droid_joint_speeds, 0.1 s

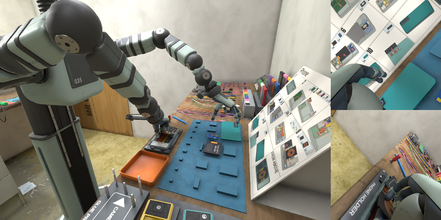R joints 108 8 39 107 0 2 -81, 398 60 21, 1 5 -100, 9 99 5, 7, tips 14 26 88, 15 54 89, 6 37 55, -9 35 49. L joints 105 21 46 74 32 6 -37, 656 161 65, 1 -2 -100, -100 9 -1, 81, tips 12 11 103, 20 -90 104, 5 -89 106, -9 -34 55. Torso joints 719. Base. Camera 614 -508 381, -29 88 -38, 95 29 -6

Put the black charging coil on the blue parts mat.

[0.00, 0.01, -0.01, 0.00, -0.01, -0.01, -0.01, 1.00, 0.003, 0.018, -0.001, 0.002, -0.021, -0.002, 0.000, 0.000, 0.000, 0.000, 0.000, 0.000, 0.00, 0.00, 0.00, 0.00, 0.00, 0.00, 0.00, 0.00, 0.000, 0.000, 0.000, 0.000, 0.000, 0.000, 0.000, 0.000, 0.000, 0.000, 0.000, 0.000, 0.000, 0.000, 0.000, 0.00]
